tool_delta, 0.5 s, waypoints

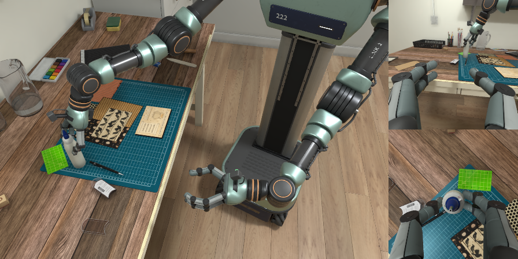R -380 732 582, -34 90 -27, -60 1 80, 33, tips 0 -25 145, 12 25 147, -12 25 146. L -4 715 430, -99 7 13, 13 0 99, 61, tips 0 40 145, 12 -38 147, -12 -39 147. Camera 833, 0 75 66, 100 0 0

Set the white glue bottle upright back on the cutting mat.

R507500475500499500523t500486500i500515500m500514500 L501499500500500496526t500513500i500487500m500487500
